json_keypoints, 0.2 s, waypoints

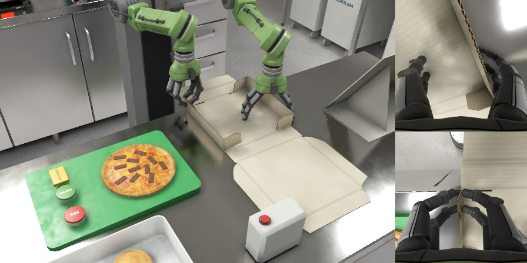R 438 -133 42, 0 0 -100, 1 100 0, 8, tips 19 -16 143, 18 8 142, -18 9 143, -18 -12 144. L 601 75 16, 1 1 -100, 48 88 2, 126, tips 18 74 146, 18 -74 146, -18 -74 147, -18 75 147. Base. Camera 1381 -633 780, -67 39 -63, 50 87 0
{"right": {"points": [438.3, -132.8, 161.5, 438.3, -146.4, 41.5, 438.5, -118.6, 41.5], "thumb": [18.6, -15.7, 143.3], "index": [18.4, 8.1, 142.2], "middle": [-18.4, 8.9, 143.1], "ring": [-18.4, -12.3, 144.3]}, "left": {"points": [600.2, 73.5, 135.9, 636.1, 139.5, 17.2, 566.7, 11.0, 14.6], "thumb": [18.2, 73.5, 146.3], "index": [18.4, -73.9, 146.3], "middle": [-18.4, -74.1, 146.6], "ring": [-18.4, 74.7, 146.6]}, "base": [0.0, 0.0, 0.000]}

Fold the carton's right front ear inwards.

{"right": {"points": [438.9, -132.8, 160.8, 438.8, -143.8, 40.8, 439.0, -121.2, 40.8], "thumb": [18.6, -9.7, 141.3], "index": [18.4, 1.1, 139.2], "middle": [-18.4, -0.1, 139.1], "ring": [-18.4, -0.3, 139.3]}, "left": {"points": [598.5, 71.7, 130.6, 632.5, 135.9, 13.2, 567.8, 16.1, 8.1], "thumb": [18.2, 73.6, 146.2], "index": [18.4, -69.9, 147.7], "middle": [-18.4, -70.8, 148.4], "ring": [-18.4, 72.4, 147.7]}, "base": [-0.1, 0.0, 0.000]}
